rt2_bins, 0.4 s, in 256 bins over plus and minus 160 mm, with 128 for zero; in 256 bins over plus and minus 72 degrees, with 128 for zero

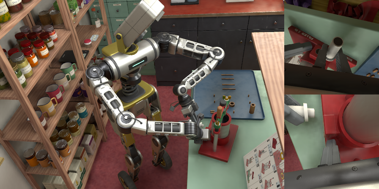R 507 86 918, -7 57 -82, 81 51 29, 0. L 418 119 930, 56 4 -83, -50 81 -30, 21. Base. Camera 1108 -613 2031, -65 39 -65, 60 79 -11

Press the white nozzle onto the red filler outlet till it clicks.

0 128 128 128 128 128 128 254 137 112 121 139 118 124 230 128 128 128
